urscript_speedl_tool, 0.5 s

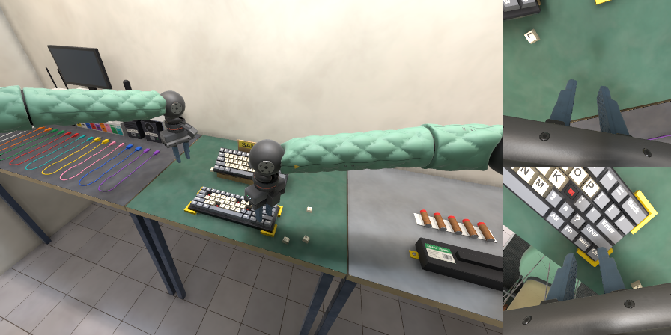R 38 511 445, 0 100 1, 79 0 61, 28. L -264 477 700, 0 100 0, -74 0 -67, 28. Camera 577, 0 60 80, 100 0 0

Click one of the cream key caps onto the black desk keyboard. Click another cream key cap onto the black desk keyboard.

speedl(in_tool([-0.134, 0.038, 0.024, 0.00, -0.01, -0.71]), a=5) # right
rq_move(190) # right
speedl(in_tool([0.011, -0.090, 0.050, 0.01, 0.00, -0.69]), a=5) # left
rq_move(190) # left
